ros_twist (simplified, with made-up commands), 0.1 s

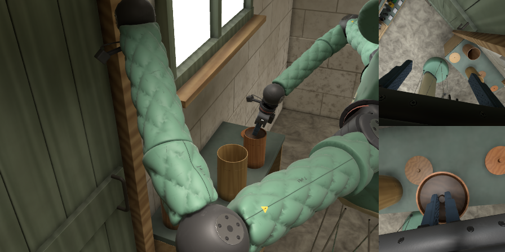R 553 -290 174, 31 5 -95, 17 -98 0, 13. L 565 458 717, 0 0 -100, 58 -81 0, 110. Camera 23 1156 1220, 43 -71 -55, -87 -49 -4

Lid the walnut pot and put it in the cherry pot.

right_twist: {linear: {x: 0.002, y: 0.002, z: -0.023}, angular: {x: 0.00, y: 0.00, z: 0.00}}
right_gripper: {position: 0.000}
left_twist: {linear: {x: -0.004, y: 0.001, z: 0.001}, angular: {x: 0.00, y: 0.00, z: 0.00}}
left_gripper: {position: 0.110}
